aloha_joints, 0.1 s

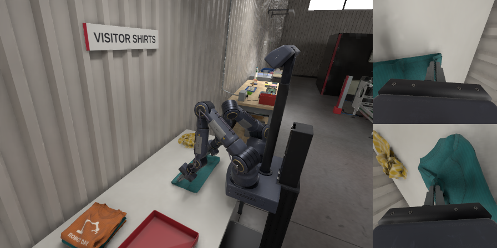R joints -61 74 -48 131 6 -16 151, 410 -162 74, 50 -28 -82, -72 40 -57, 4. L joints -24 61 -33 130 -4 -41 103, 449 192 50, 60 0 -80, 80 0 60, 3. Torso joints 590. Base. Camera -66 1118 889, 43 -82 -39, -88 -48 4
[-0.423, 1.064, -0.572, 2.263, -0.078, -0.709, 1.803, 0.03, -1.068, 1.285, -0.841, 2.285, 0.110, -0.286, 2.630, 0.03, 0.590, 0.000, 0.000, 0.000]

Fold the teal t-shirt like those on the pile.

[-0.400, 1.101, -0.555, 2.281, -0.054, -0.807, 1.787, 0.02, -1.068, 1.342, -0.811, 2.277, 0.232, -0.316, 2.586, 0.03, 0.591, 0.000, 0.000, 0.000]
